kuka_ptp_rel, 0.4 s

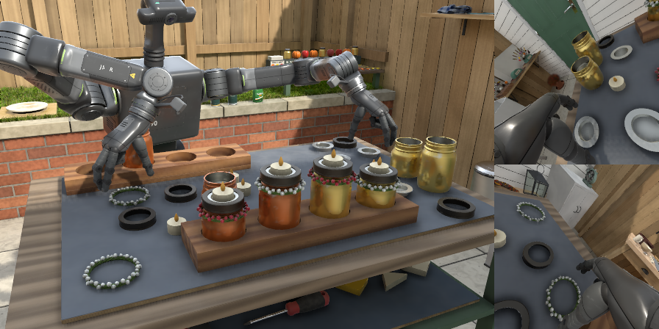R joints 144 37 -125 112 95 -103 142, 472 -263 918, 0 -2 -100, 16 -99 1, 96, tips 15 -12 123, 23 106 124, 6 106 125, -10 40 66, -22 39 60. L joints 115 64 -91 92 68 -75 48, 607 409 920, 1 1 -100, -94 -33 -2, 96, tips 15 9 124, 24 -100 125, 6 -103 125, -10 -40 67, -22 -39 60. Torso joints 152. Base. Camera 1336 -567 1290, -75 55 -36, 59 81 0

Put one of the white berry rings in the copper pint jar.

R: PTP_REL {A1 -3.44, A2 -0.06, A3 -1.06, A4 1.51, A5 -2.63, A6 2.22, A7 3.09}
L: PTP_REL {A1 -3.53, A2 1.17, A3 -0.60, A4 1.61, A5 -2.29, A6 3.25, A7 1.98}
L: GRIP(75.7)
L: SET_thumb({thumb_x 0.2, thumb_y -8.9, thumb_z 1.4})
L: SET_index({index_x -0.1, index_y 5.0, index_z 0.3})
L: SET_middle({middle_x -0.1, middle_y 4.9, middle_z 0.0})
